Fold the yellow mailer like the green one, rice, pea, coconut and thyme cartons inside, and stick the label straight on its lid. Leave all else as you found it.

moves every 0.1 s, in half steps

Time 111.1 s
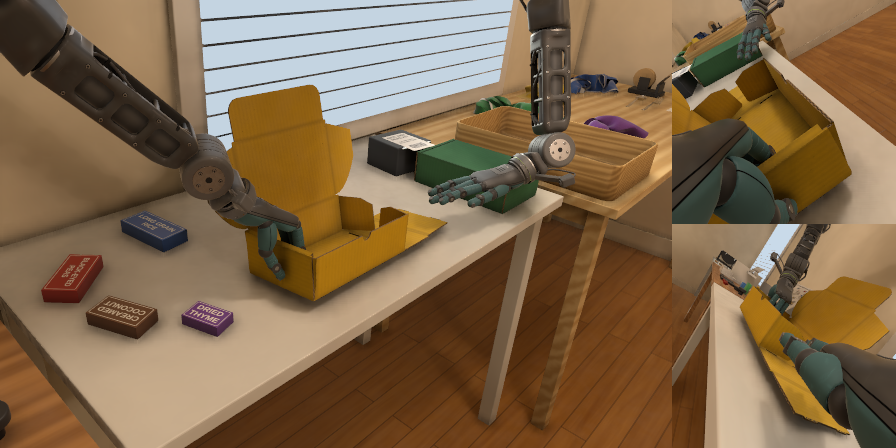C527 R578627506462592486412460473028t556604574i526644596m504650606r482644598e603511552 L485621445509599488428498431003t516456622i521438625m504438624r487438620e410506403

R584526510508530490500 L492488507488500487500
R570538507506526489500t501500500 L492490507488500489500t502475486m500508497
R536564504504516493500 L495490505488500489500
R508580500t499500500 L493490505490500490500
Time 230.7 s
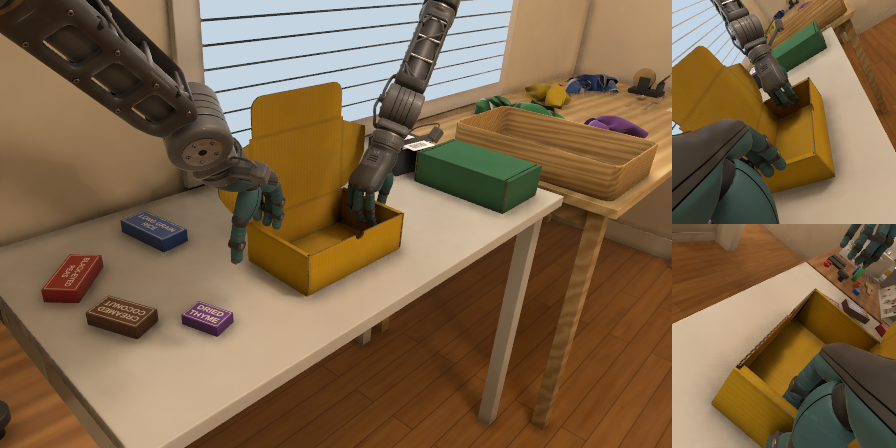C527 R525622496504600506439507421006t515533625i521555626m504554625r487552622e564510572 L475596426495599509461507408084t515503624i521404625m504404625r488403621e436483346

Rt500495500i500506500m500507500r499507501 L411518544512508509500
Rt500488499i500515499m500514500r500519500 L411518544511508506500
Rt500493499i500513499m500511500r501515500 L413516545509508506500
R500498500t500497500i500507500m500507500r501509499 L419516544505508505500
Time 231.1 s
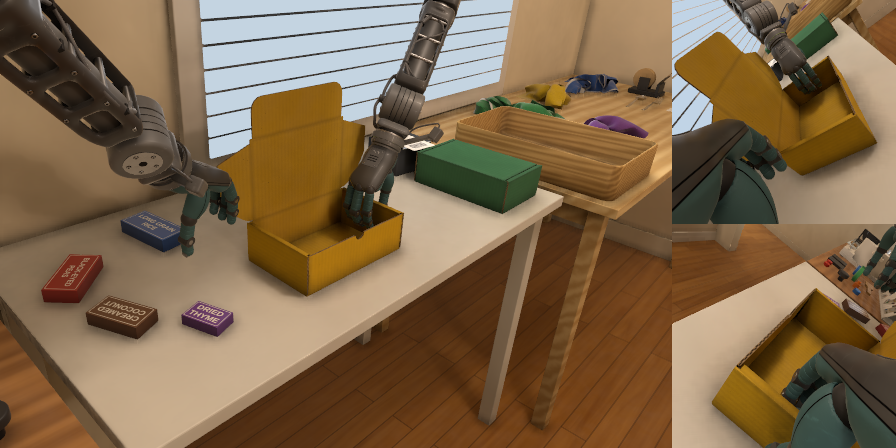C527 R525623496504600506439507421028t515524624i521568625m504567625r487568622e564510572 L456600436491598518455512411080t515501624i521405626m504405625r488405621e432486350

R500478500 L423516545503506503500
R500452500e497472522 L426516547502506502500e467518538
R505438505498502500500i500499500 L430514550502506502500e469520538
R517438514498506502500 L430516557500506502500e463520549
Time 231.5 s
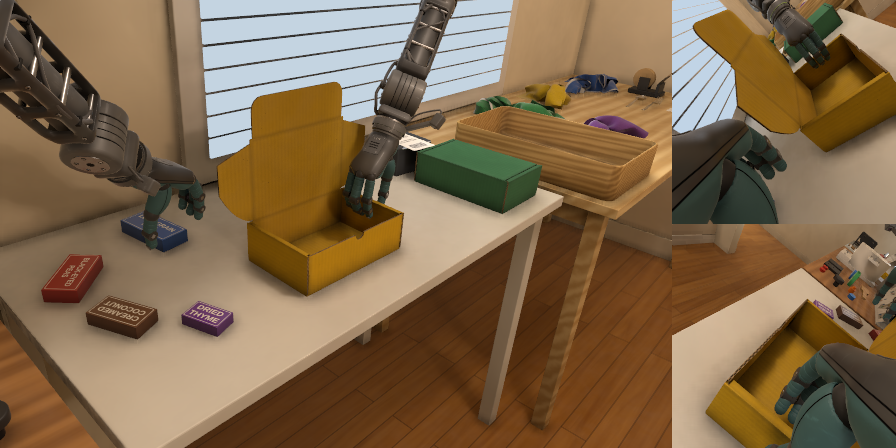C527 R525614496504600505438507421029t515525624i521569626m504569625r487569622e564505576 L441603446490597520450513414080t515501624i521405626m504405625r488405621e424490358

R532446523495512505500 L428518568498506502500e456522562
R548458535492516509500 L432520577494506501500e454522572
R558472543490516508500 L439518581492506500500
R563482548492514507500 L446518587491506502500
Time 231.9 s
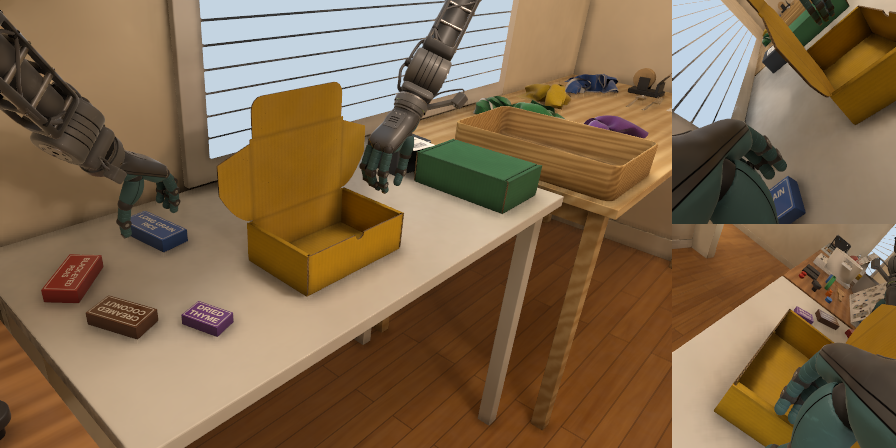C527 R534605502500600500431500428029t515525624i521569625m504569625r487569622e584495577 L427607461491598517446510416080t515501624i521405626m504405625r488405621e415495373

R557488547495510505500 L454516580491504502500
R544494534 L470512561494502501500
R528496522500504502500 L483508539496502501500
R519496516500504502500 L489506530496502499500
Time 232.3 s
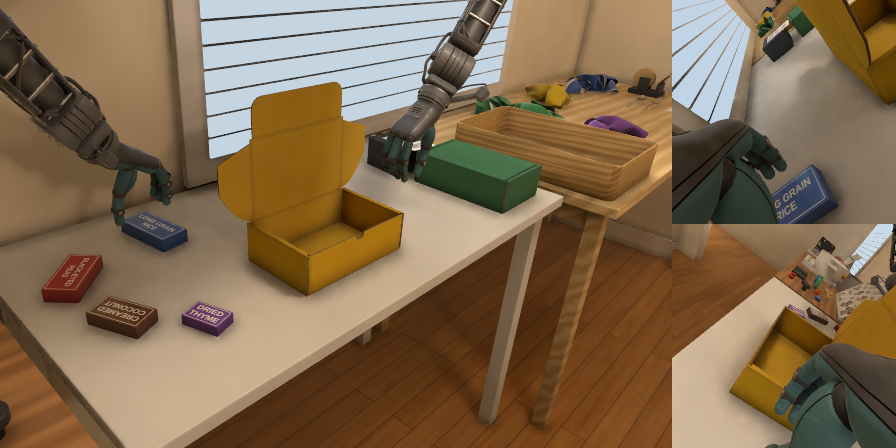C527 R543603510497600498427496432029t515525624i521569625m504569625r487569622e598487573 L420609475490599513444505417080t515501624i521405626m504405625r488405621e409498387

R523498517498504502500 L489506532
R520498519 L488508534496500499500
R521498515500502502500 L489506530496502501500
R515496514500502502500 L492504529
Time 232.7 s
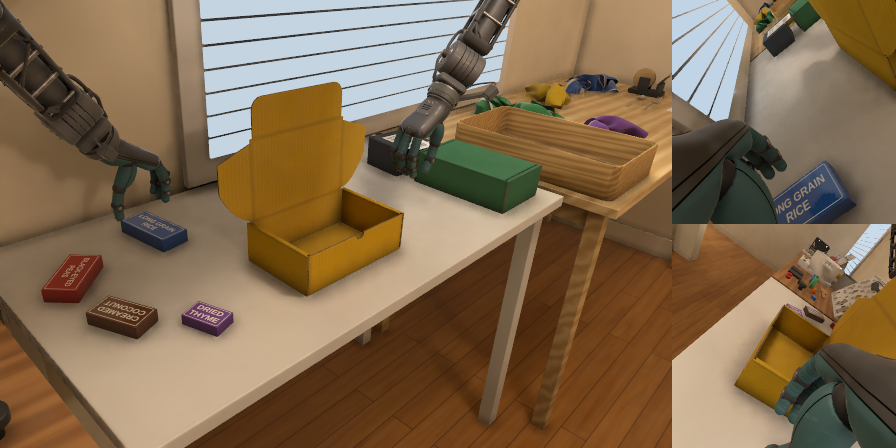C527 R548602513496600497426495433029t515525624i521569625m504569625r487569622e605483569 L418611481491599510443503418080t515501624i521405626m504405625r488405621e408500394

R520498512 L495504523498500502500
R515498514500502500500 L495506523496500499500
R515498514500504500500 L493504525
R515496514 L495504523498502500500
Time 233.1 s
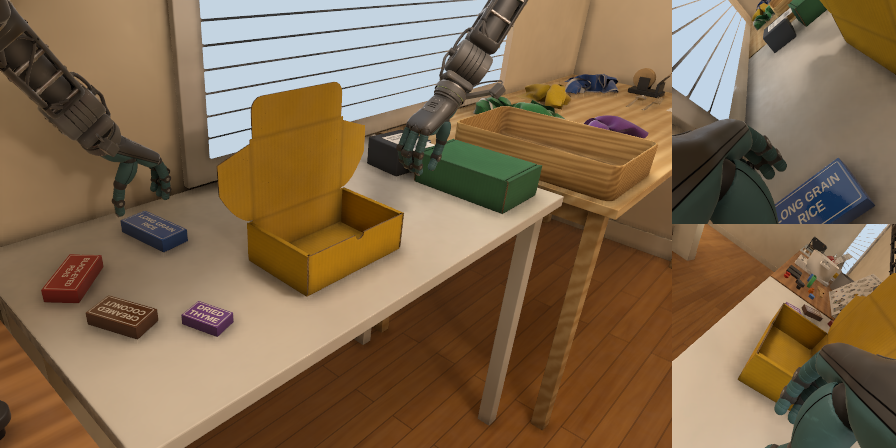C527 R551602516496600496425494434029t515525624i521569625m504569625r487569622e610481566 L417612487491599509443502418080t515501624i521405626m504405625r488405621e407501400

R518498512500502502500 L495504522498502502500
R514498513500502502500 L495504523
R514498511 L495504522498500500500
L497502514498500500500
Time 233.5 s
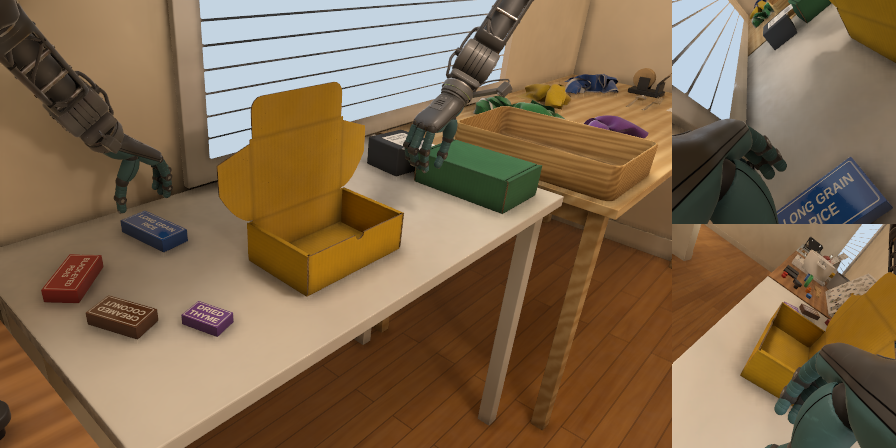C527 R555601518495600496424493435029t515525624i521569625m504569625r487569622e613478564 L416612491491599507442501419080t515501624i521405626m504405625r488405621e407502405

hold
hold
hold
L516542491500502500500t500498500i500501500r500504500
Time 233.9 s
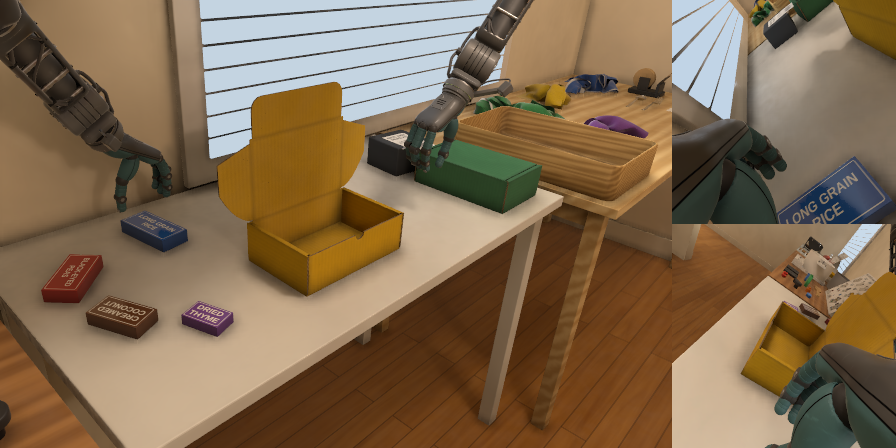C527 R555601519495600496424493435029t515525624i521569625m504569625r487569622e613478563 L416612492491599507442500419080t515501624i521405626m504405625r488405621e407502406

L528580484t500493501i500502500m500502500r500505500
L528582486t500494500i500504500m500505500r500505500
L507556495i500504500m500505500r500503500
L496528501i500504500m500505500
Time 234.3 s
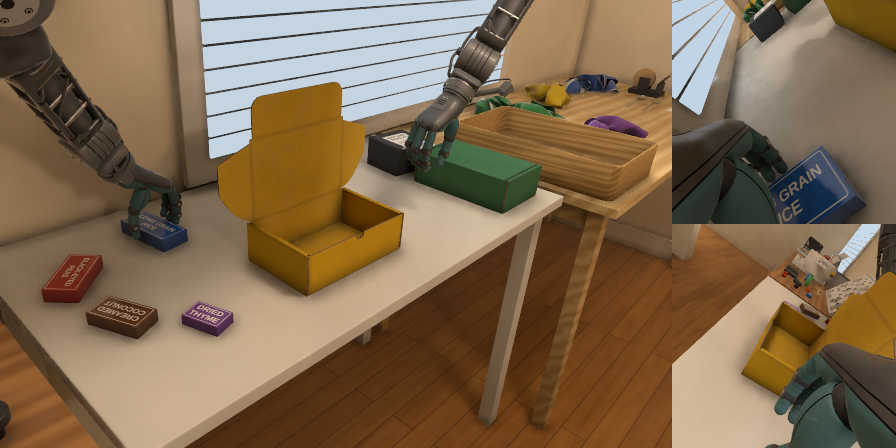C527 R555601519495600496424494435029t515525624i521569625m504569625r487569622e613478564 L420627490491599507442500419070t515494624i521409626m504409625r488411621e415513408

R500500500 Lt500497500i500501500m500501500
Lt500492500i500504500m500502500
Lt500497500i500501500m500501500r500505500
Lt500494500i500504500m500503500r500506500
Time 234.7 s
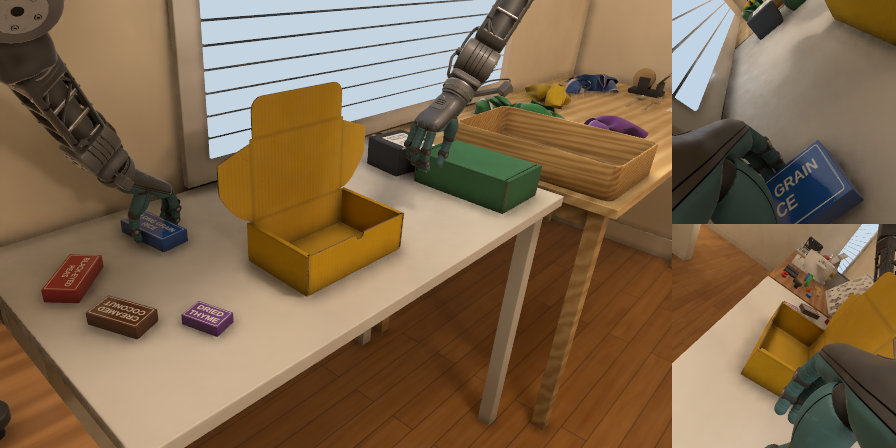C527 R555601519495600496424493435029t515525624i521569625m504569625r487569622e613478563 L420628490491599507442500419062t515489624i521413626m504412625r488413621e416514408

Li500505500m500505500
Lt500496500m500505500r500505500
Lt500502500i500505500m500505500r499500500
Li500499500m500505500
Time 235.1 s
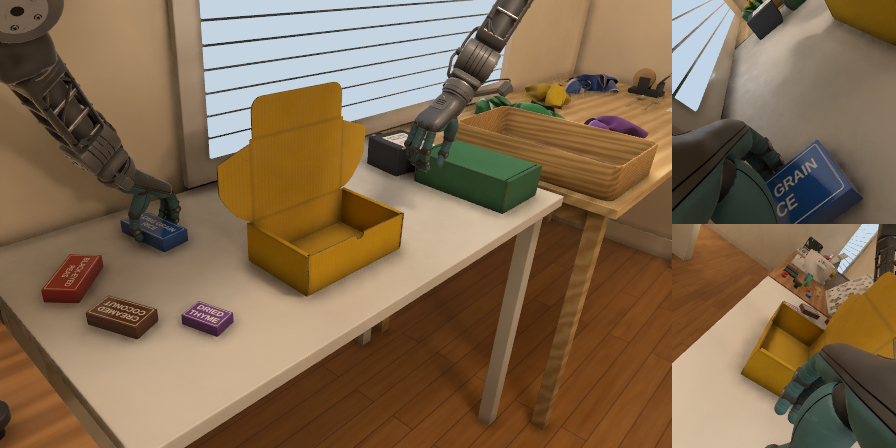C527 R555601519495600496424493435029t515525624i521569625m504569625r487569622e613478563 L420628490491599507441500419056t515489624i521418626m504418625r487417621e415514408

Lt500499500i500500499m499500500r500501500
Lt500492500i500503500m500499500r500501500
Lt500486499i500506500m500501500r500502500
Lt500486499i500507500m500504499r500502500
L500498500t500488499m500505499
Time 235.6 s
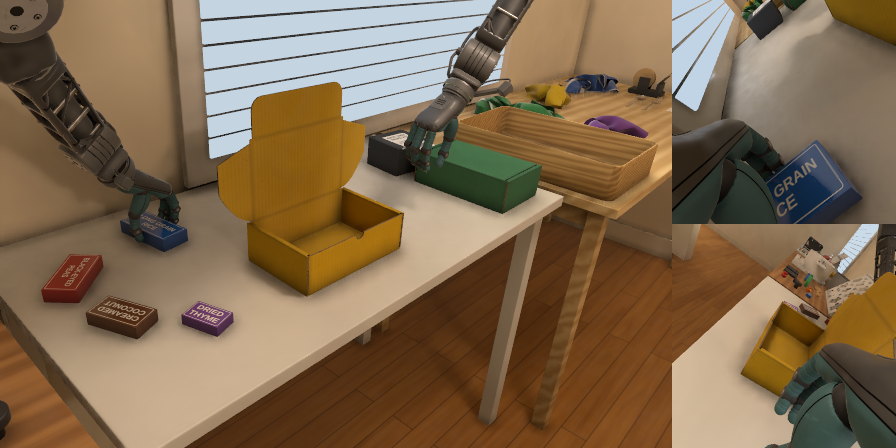C527 R555601519495600496424493435029t515525624i521569625m504569625r487569622e613478563 L420628490491599507441500419054t515486624i521418625m504417625r487418621e415514408

L500486500t500488498i500509499m500506499
L500470500
L498450500r500502500
L500440500
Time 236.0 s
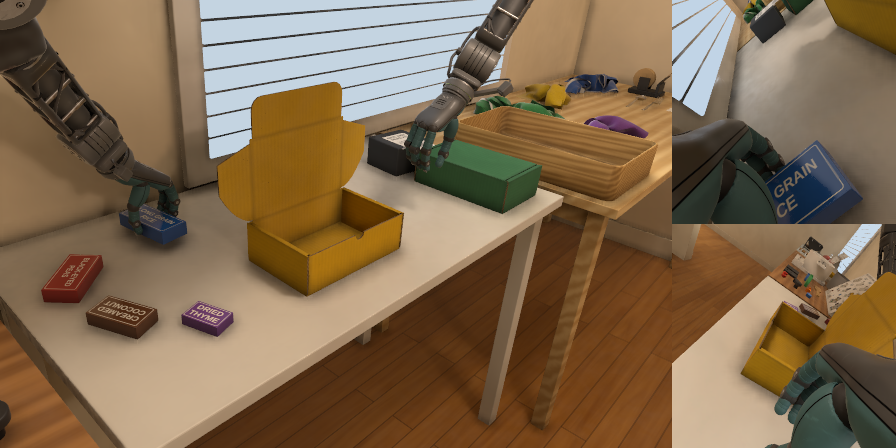C527 R555601519495600496424493435029t515525624i521569625m504569625r487569622e613478563 L420622490491599507441500419053t515487624i521419625m504419625r487418622e412509407

L500458498
hold
hold
hold
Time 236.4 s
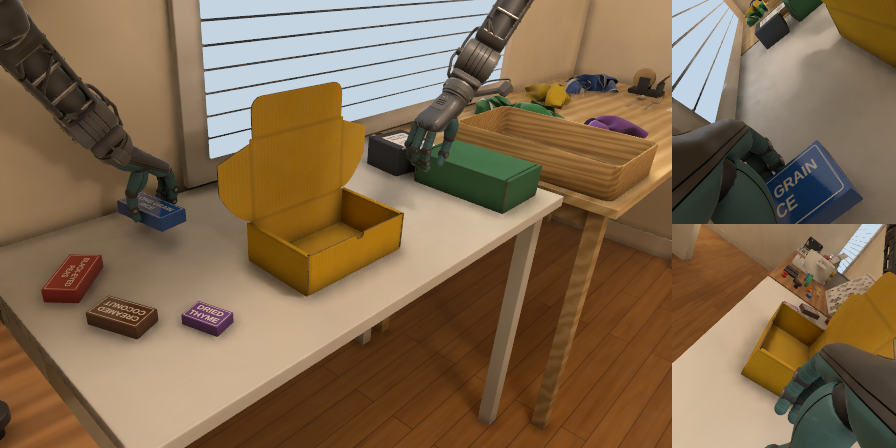C527 R555601519495600496424493435029t515525624i521569625m504569625r487569622e613478563 L420617489491599507441500419053t515487624i521419625m504419625r487419622e409504405

hold
hold
L501494457505500497500
L505488411508502493500
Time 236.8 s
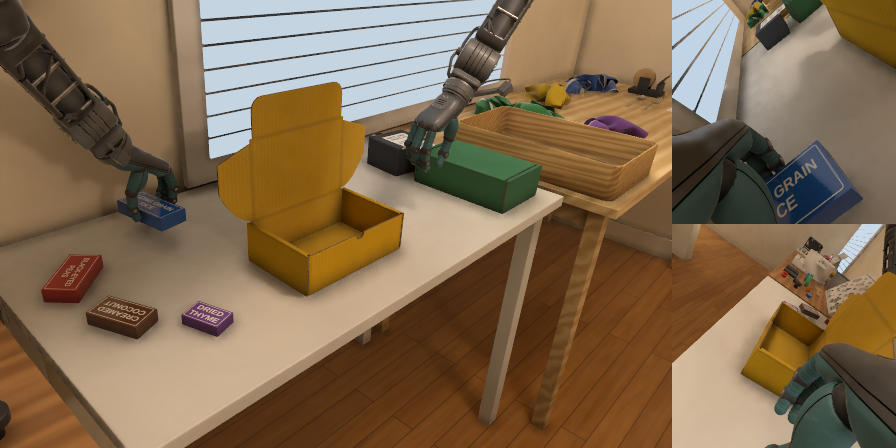C527 R555601519495600496424494435029t515525624i521569625m504569625r487569622e613478563 L420617488492599508441502419053t515487624i521419625m504419625r487419622e409504402

L511488382510502492500
L517484391510504492500
L526480397510504492500
L536476399510504492500
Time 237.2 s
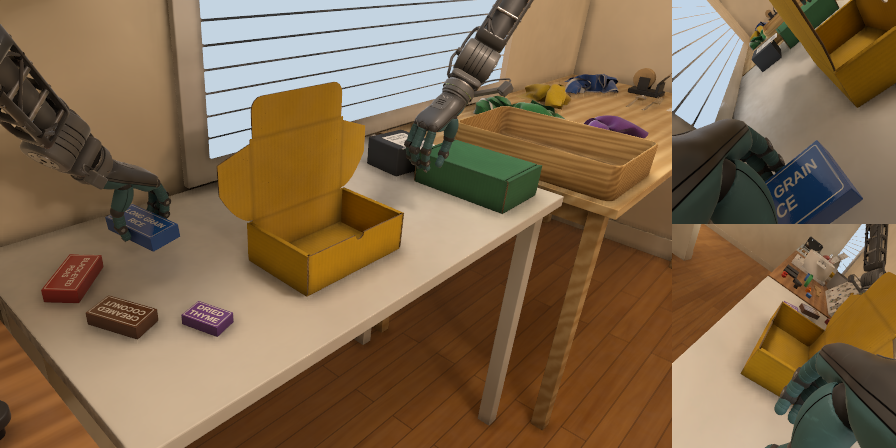C527 R555601519495600496424493435029t515525624i521569625m504569625r487569622e613478564 L424614464497599515440510421053t515487624i521419625m504419625r487419622e415501379

L549474406508504493500
L563472417507504495500
L576470435505504495500t501486499i499507500m500504500r501502500
L585470447503506497500
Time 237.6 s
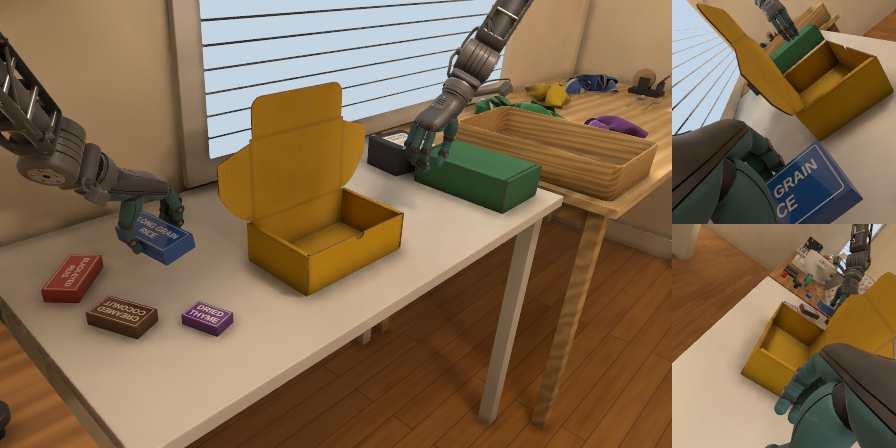C527 R555601519495600496424493435029t515525624i521569625m504569625r487569622e613478564 L436608446502598520438516423053t515487624i521419625m504419625r487419622e420494364

L593472469502506498500
L600476483
L604480500498504500500
L600484511496506501500
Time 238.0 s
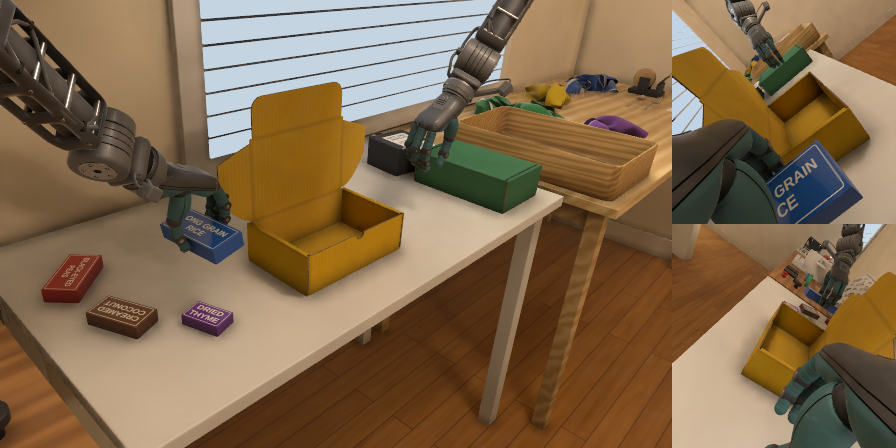C527 R555601519495600496424493435029t515525624i521569625m504569625r487569622e613478564 L457603441503598520436517425053t516487624i521419626m504419626r488419622e422490360

L573488520
L549492521
L535496516
L530496515
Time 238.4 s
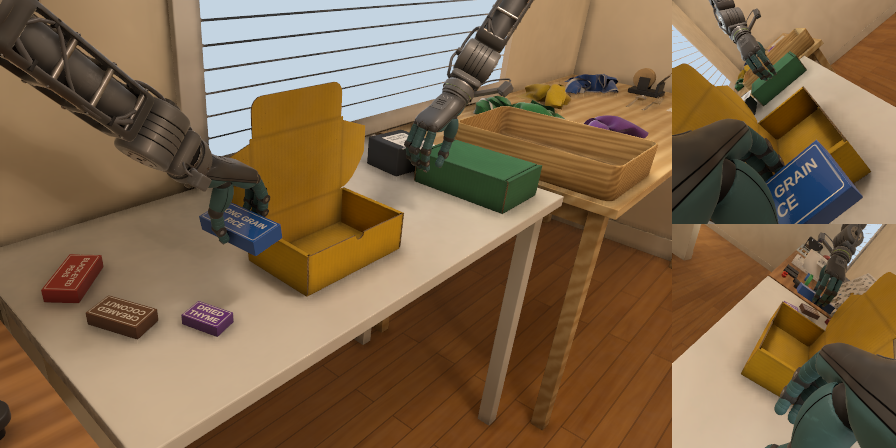C527 R555601519495600496424493435029t515525624i521569625m504569625r487569622e613478563 L469601446502598519434516427053t516486624i521418626m504419626r488419622e414491371

L530498511498502502500
L530498511t499487498i500508499r500502500
L542498525498502502500
L566500543495502503500e481536598
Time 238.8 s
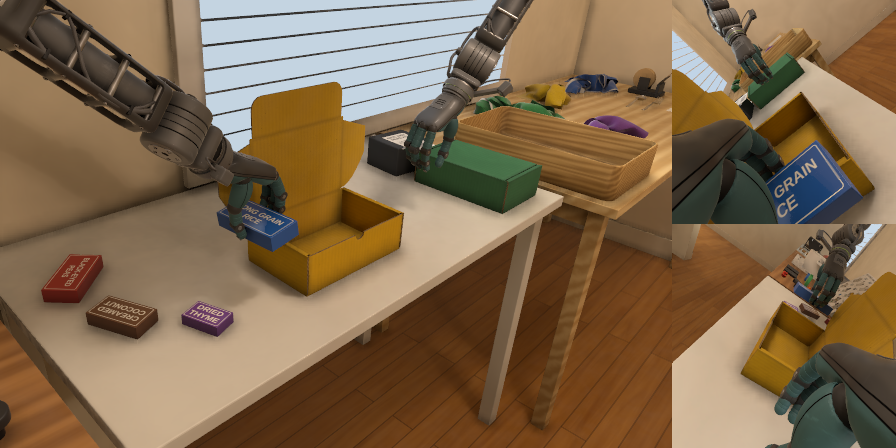C527 R555601519495600496424493435029t515525624i521569625m504569625r487569622e613478564 L476601449501598518433514427053t516487624i521419625m504419626r488419622e408493385

L581504561492504507500e494554611
L586508566492504507500e514564605
L583508571492504507500e527566592
L578512576492504507500e540568580
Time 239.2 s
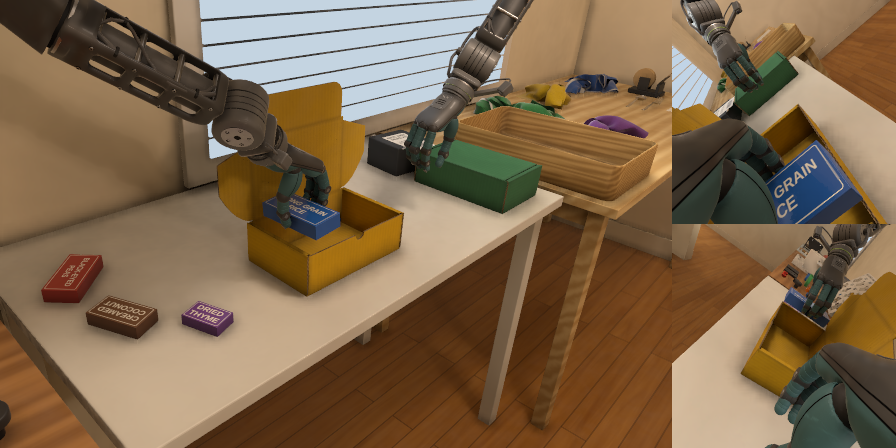C527 R555601519495600496424494435029t515525624i521569625m504569625r487569622e613478563 L494602463497599513431507428053t515487624i521419625m504419626r488419622e409505407

L575514580493502505500e545562583
L570518581495502505500e548550598
L551534575495502505500e548538592
L524558558497500503500e546532563
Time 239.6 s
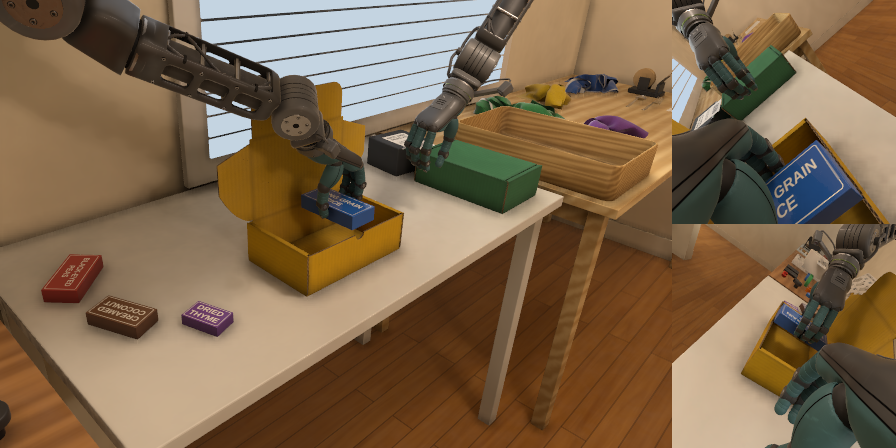C527 R555601519495600496424494435029t515525624i521569625m504569625r487569622e613478564 L508607479493599508430501429053t515487624i521419625m504419626r488419622e419516426

L500578537
L487588522500500502500
L487580512
L493556505
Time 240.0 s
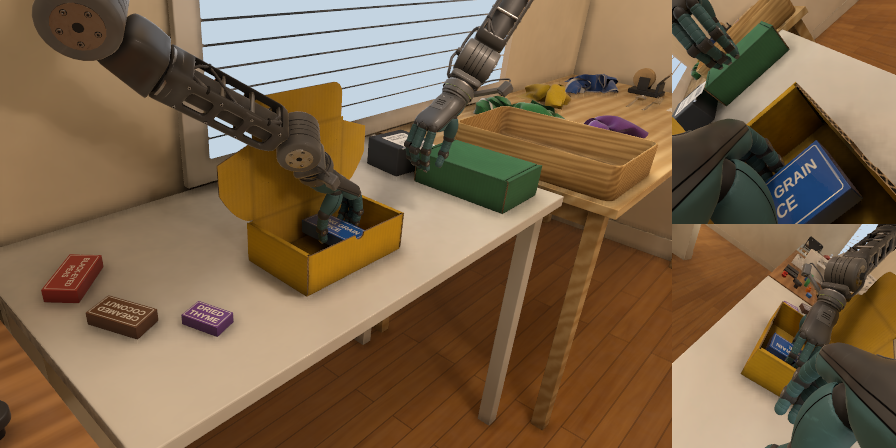C527 R555601519495600496424494435029t515525624i521569625m504569625r487569622e613478564 L507624485492599507430499429053t515487624i521419625m504419626r488419622e428523430

L498530500
L498510500
Li501506500r499502500
L498504500500500500500
hold
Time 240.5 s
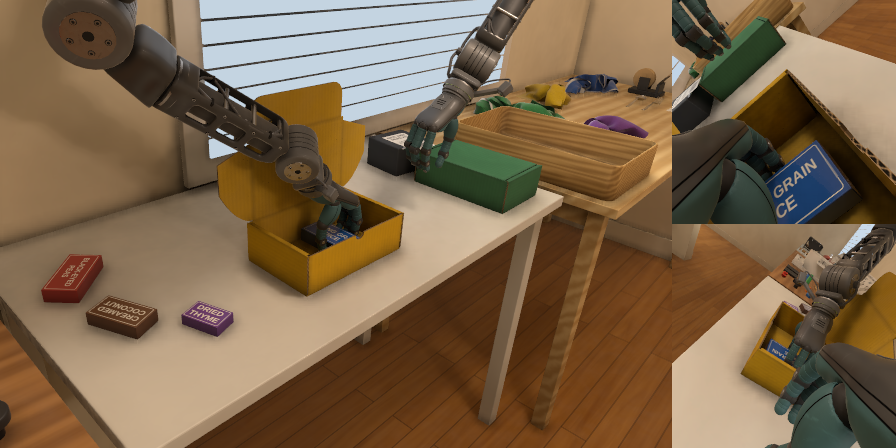C527 R555601519495600496424493435029t515525624i521569625m504569625r487569622e613478563 L507627485492599508430500429053t515487624i521419625m504419626r487419622e430524429

hold
L498506500t500493500i500503500m500502500r500501500
Lt500500501i499500500m500501500r501500500
Lt500502500i500498500m500498500r500498500
Lt500503500i500495500m500495500r500495500
Lt500506499i500491500m500491500r500491500
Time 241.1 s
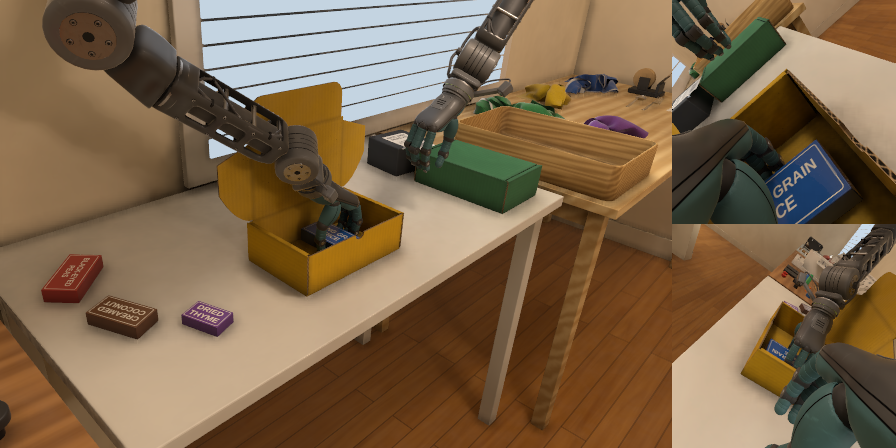C527 R555601519495600496424493435029t515525624i521569625m504569625r487569622e613478563 L507628485493599508430500429059t515491624i521418625m504416626r487416622e430525429

Lt500506500i500490500m500494500r500493500
Lt500504500i500489500
Li500490500
Li500491500
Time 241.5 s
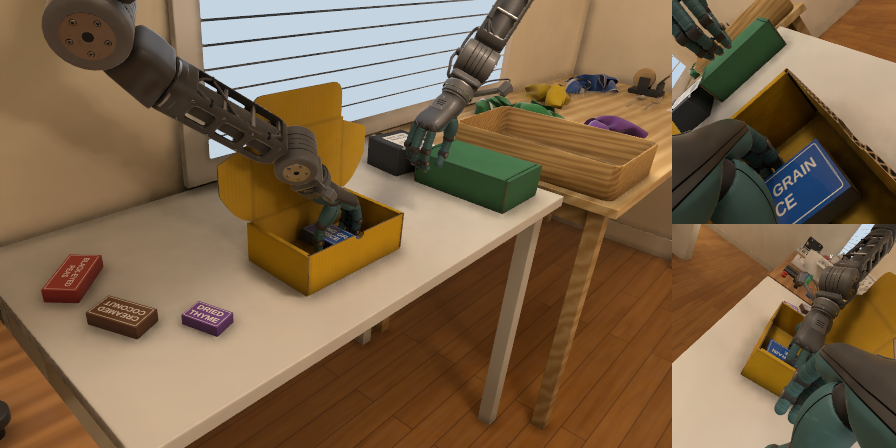C527 R555601519495600496424493435029t515525624i521569625m504569625r487569622e613478563 L507628485493599508430501429070t515496624i521411625m504411626r487410622e430525428

hold
L500480500t500499500
L500440500e468470514
L497410497t500504500m500496500r500496500e452456512
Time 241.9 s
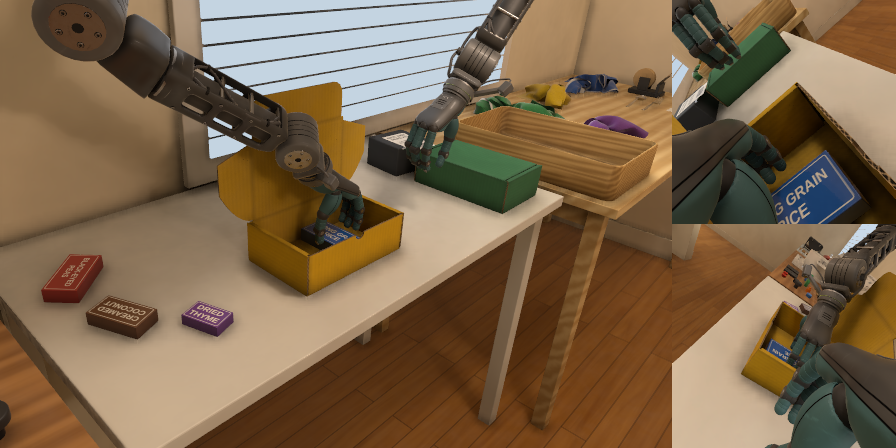C527 R555601519495600496424493435029t515525624i521569625m504569625r487569622e613478563 L507620485492599508430500429073t515495624i521405625m504411626r487410622e427522429

L488408489t500504500i500502500e450454504
L475430472504504501500e449456479
L451460453508510500500i500502500
L432482436511514498500
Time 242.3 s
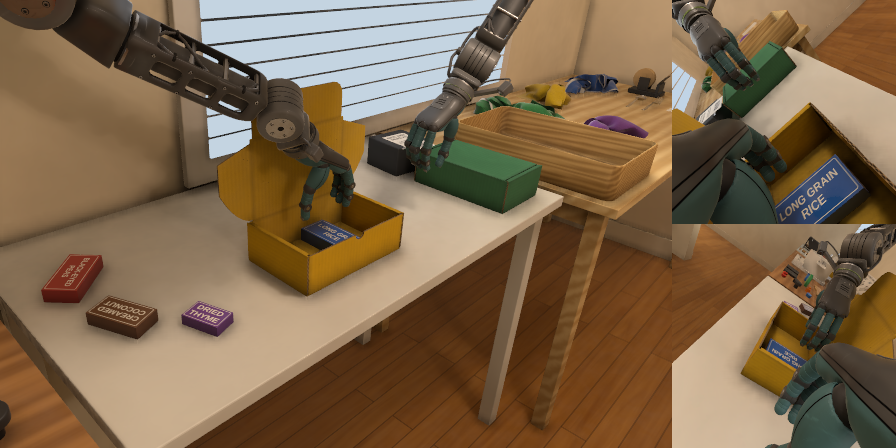C527 R555601519495600496424493435029t515525624i521569625m504569625r487569622e613478563 L499607478493599512426503432077t515499624i521407625m503407626r487407622e416513425

L425492431513516499500
L423496428513516499500
L421496432511516498500
L418498435509516498500
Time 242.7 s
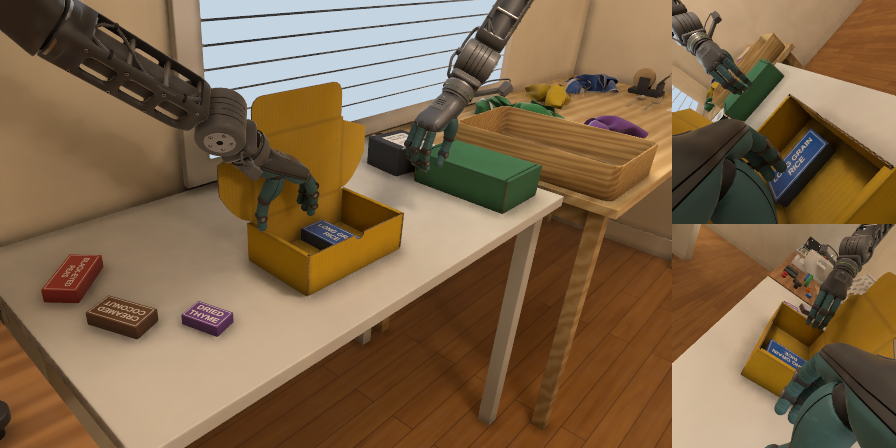C527 R555601519495600496424493435029t515525624i521569625m504569625r487569622e613478563 L483606464496598521419509442077t515499624i521407625m504407626r487407622e408503404

L417500437509518498500
L417502441506518499500
L411502446504518499500
L408504453502520498500
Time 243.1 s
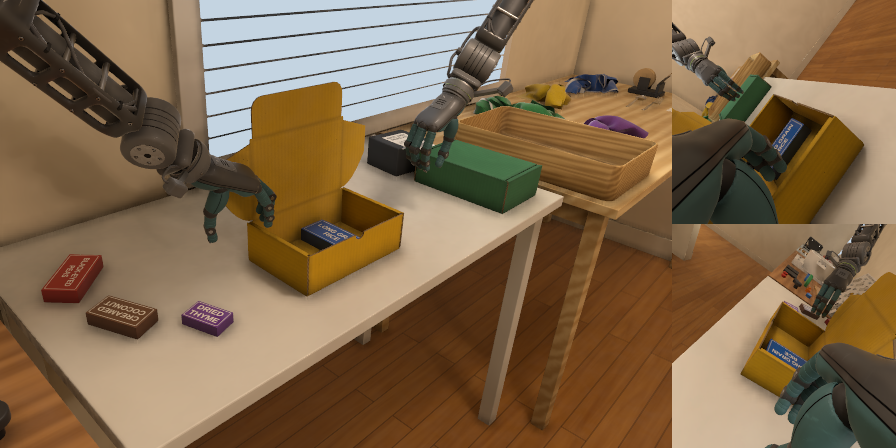C527 R555601519495600496424493435029t515525624i521569625m504569625r487569622e613478563 L464606452500597526412512454077t515499624i521407625m504407626r487407622e406493388

L407504457502520498500e497464469
L403506465500520500500e499474477
L402508473498522502500e502486482
L399510482496522501500e499494496
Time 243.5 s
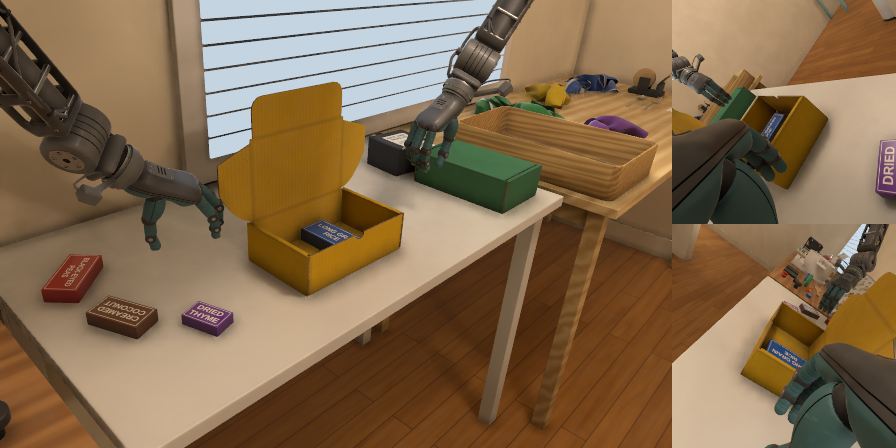C527 R555601519495600496424493435029t515525624i521569625m504569625r487569622e613478563 L444608445503597526406511469077t515499624i521407625m504407626r487407622e406487383

L398510488493520503500
L396510498493520505500
L396512508490520506500
L399512515490520506500
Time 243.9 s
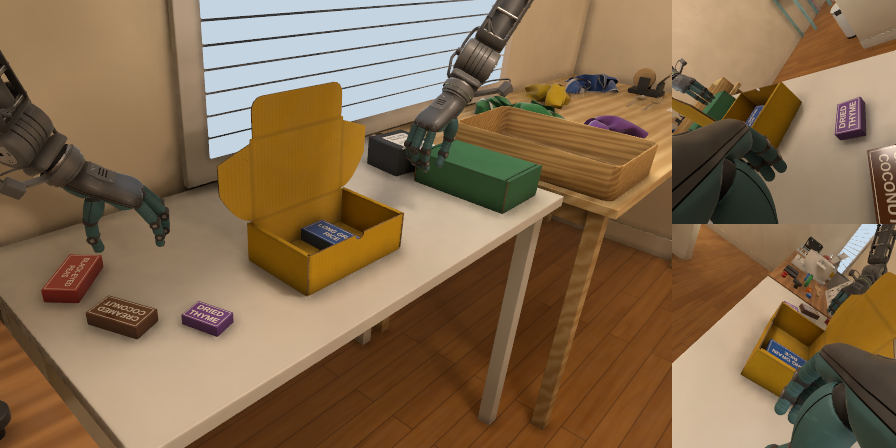C527 R555601519495600496424493435029t515525624i521569625m504569625r487569622e613478563 L422610445504598519402507483077t515499624i521407625m504407626r487407622e404487388

L399512521490518508500
L401512524490516508500
L402512528488516510500
L423508524490514508500
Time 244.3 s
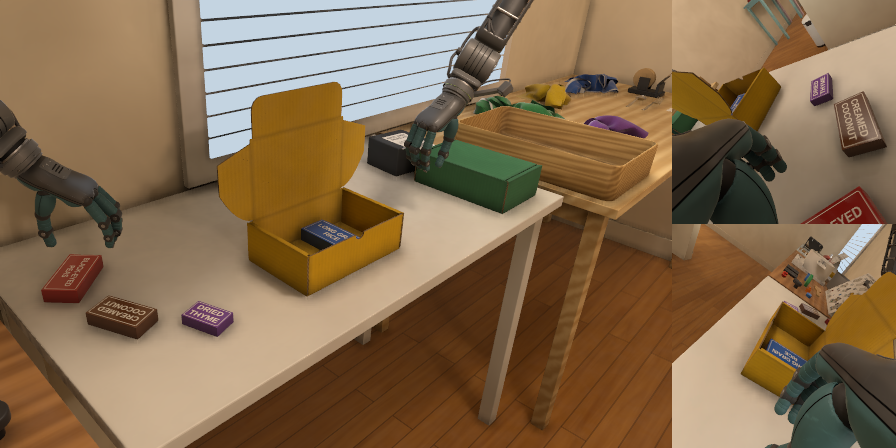C527 R555601519495600496424493435029t515525624i521569625m504569625r487569622e613478563 L401612450500599512400501495077t515499624i521407625m504407626r487407622e402490402

L462504514
L491502502
hold
hold
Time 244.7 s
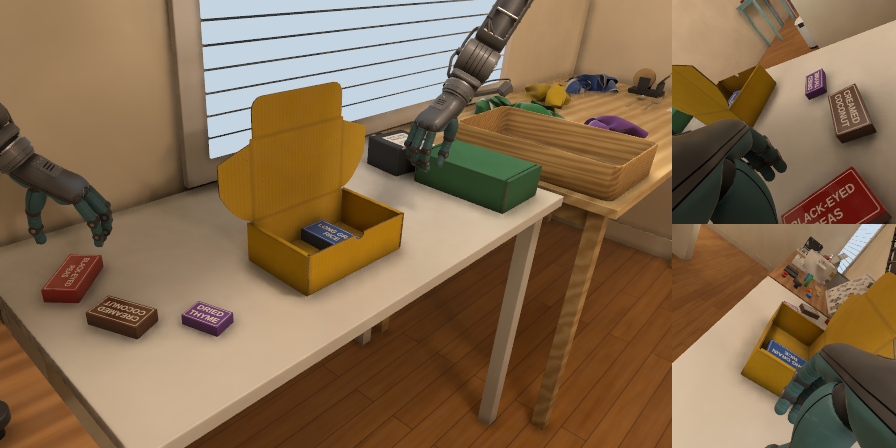C527 R555601519495600496424493435029t515525624i521569625m504569625r487569622e613478563 L399613451499599511400500496077t515499624i521407625m504407626r487407622e402492406

hold
L508542483t500496500i500504500m500504500r500504500
L513580470500502500500t500495500i500503500m501501499r500506500
L514582474t500495500i500504500m500504500r500504500
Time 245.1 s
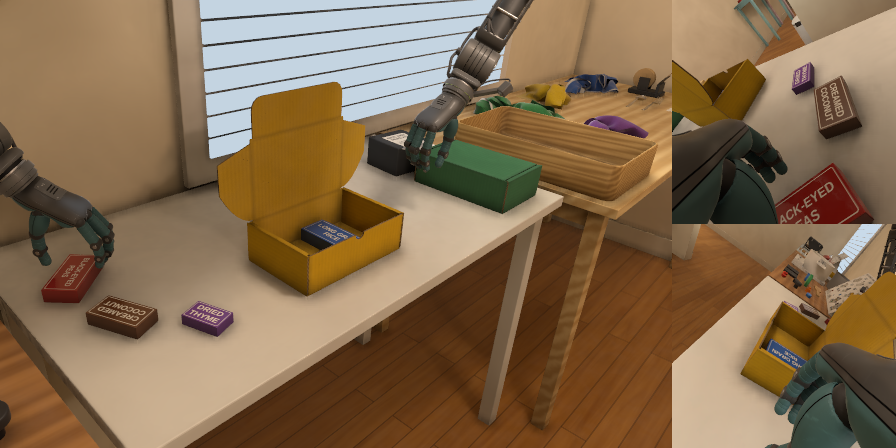C527 R555601519495600496424494435029t515525624i521569625m504569625r487569622e613478564 L401623447500599510400500497071t515495624i521410625m504410625r487411622e405498408

L504556493i500502500m500501500r500503500
L496528501t500493500i500504500m500503500r500505500
L500510500t500488500i500507500m500504500r500502500
Lt501487500i500508500m500505500r500504500
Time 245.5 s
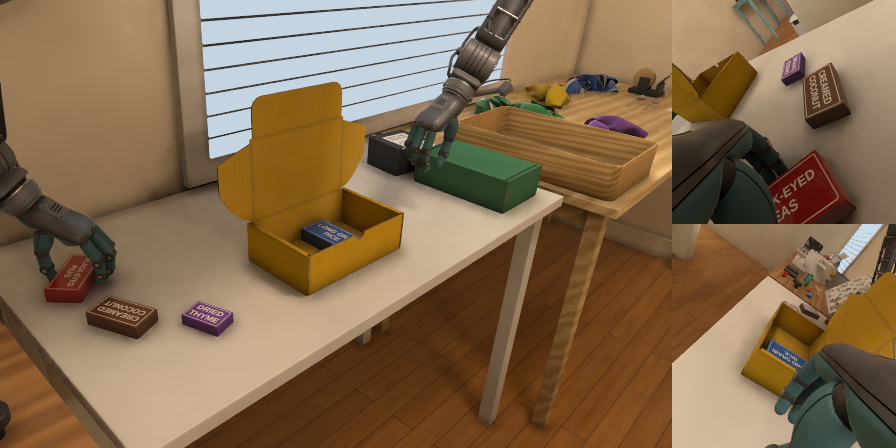C527 R555601519495600496424493435029t515525624i521569625m504569625r487569622e613478563 L401629447500599511400500497057t515487624i521416625m504414625r487415622e409505411

Lt500492500m500505500r500505500
Lt500492499i500505500m500504499
L500496500i500506500r500502500
L500484500t500489498i500509499m500506499
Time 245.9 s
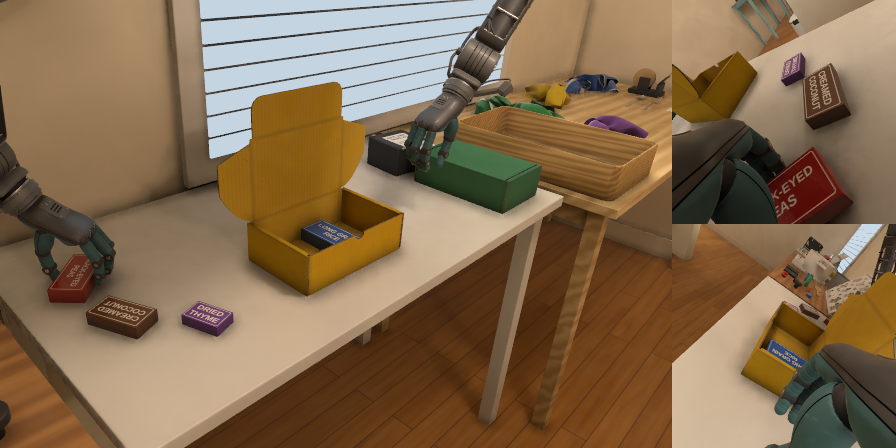C527 R555601519495600496424493435029t515525624i521569625m504569625r487569622e613478563 L401628447499599510400500497051t515484624i521418625m504417625r487418622e409505411

L500468500r500502500
L500450500t500488498i500509499m500505500
L502442498
L502460498e483462482
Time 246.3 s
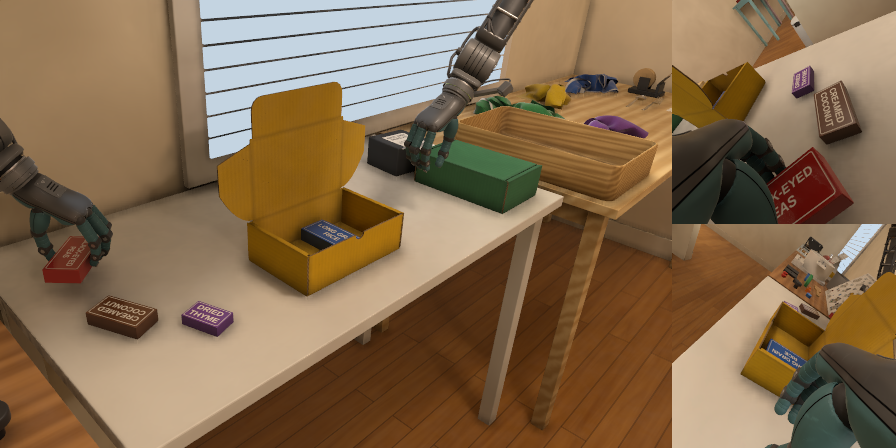C527 R555601519495600496424493435029t515525624i521569625m504569625r487569622e613478563 L401618447499599511400499497050t515484624i521420625m504419625r487419622e404496405

Le492484498
hold
hold
L542494495500492498500
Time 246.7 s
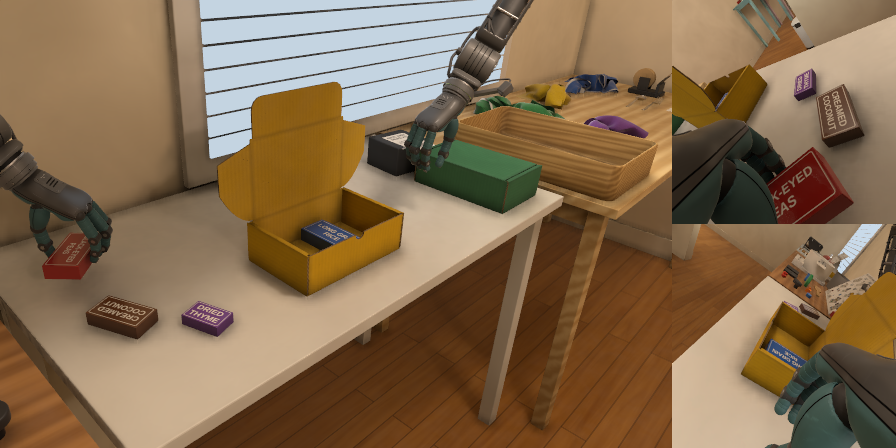C527 R555601519495600496424493435029t515525624i521569625m504569625r487569622e613478564 L401617447499599511400499497050t515484624i521420625m504419625r487419622e403494405

L584488490502484498500e501484441
L608484484505480497500e506482426
L603480486507480495500
L601476489510480492500
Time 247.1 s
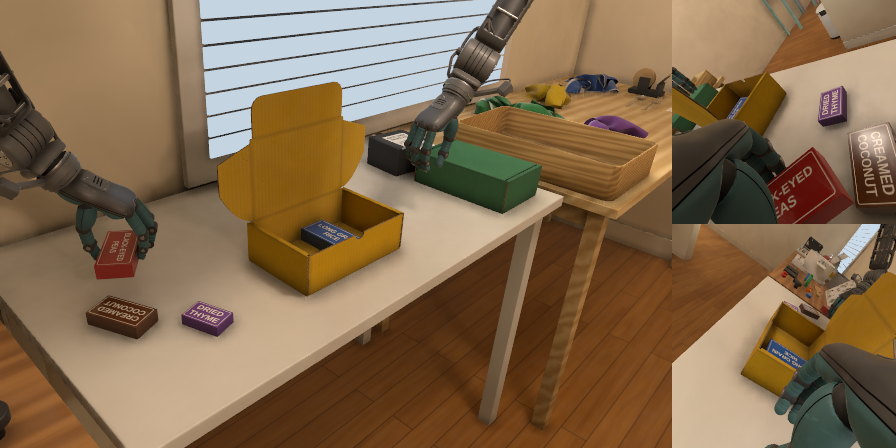C527 R555601519495600496424493435029t515525624i521569625m504569625r487569622e613478563 L423614444500599514402502483050t515484624i521420625m504419625r487419622e404490392

L599474487512480490500
L599472489514480491500
L596472490514480493500
L591472495514480493500
